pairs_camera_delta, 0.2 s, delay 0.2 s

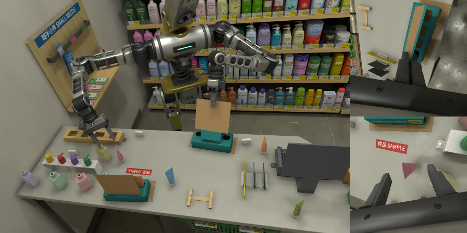R -321 114 1211, 42 83 38, -90 42 9, 66. L 176 -57 1202, -3 95 30, 33 -28 90, 2. Base. Camera 1027, -15 -71 -68

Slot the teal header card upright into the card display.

R: position x=+0 y=+0 z=-1 rotation rx=+0.0 ry=+0.0 rz=+0.0 grip=-8 | L: position x=+0 y=+0 z=+0 rotation rx=+0.0 ry=-0.1 rz=+0.0 grip=+1 | base forward=+0 left=+0 turn_left=+0.0
